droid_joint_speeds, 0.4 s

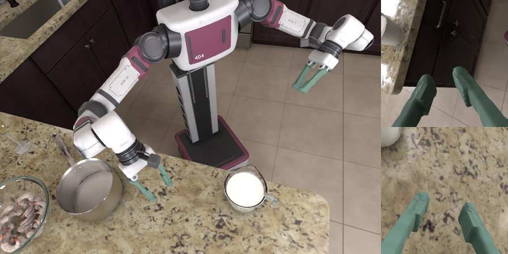R joints 34 69 88 -105 91 -8, 503 -370 135, 50 16 -85, 31 -95 0, 40. L joints 26 54 105 -79 90 -80, 398 188 122, 15 -74 -65, -87 21 -44, 24. Torso joints 727. Camera 788 -326 739, -57 16 -81, 43 89 -13

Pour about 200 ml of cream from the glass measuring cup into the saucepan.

[-0.07, 0.28, 0.17, -0.13, 0.11, 0.69, 0.60, 0.20, -0.78, -0.31, -0.67, -0.18, 0.46, 0.76, 0.000]
